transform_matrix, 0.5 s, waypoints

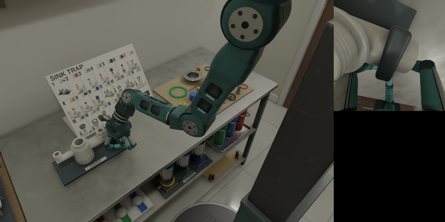R 438 177 22, 1 0 -100, -17 -99 0, 21, tips 0 -20 135, 16 9 135, -16 9 135. Base. Camera -164 406 783, 58 -45 -68, -62 -78 -2
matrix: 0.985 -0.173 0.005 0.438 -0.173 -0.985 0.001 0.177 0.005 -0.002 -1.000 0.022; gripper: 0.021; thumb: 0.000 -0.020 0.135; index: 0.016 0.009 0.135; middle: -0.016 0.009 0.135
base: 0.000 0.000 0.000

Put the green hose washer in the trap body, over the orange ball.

matrix: 0.985 -0.173 0.005 0.416 -0.173 -0.985 0.000 0.193 0.005 -0.001 -1.000 0.085; gripper: 0.006; thumb: 0.000 -0.018 0.134; index: 0.014 0.006 0.134; middle: -0.014 0.008 0.134
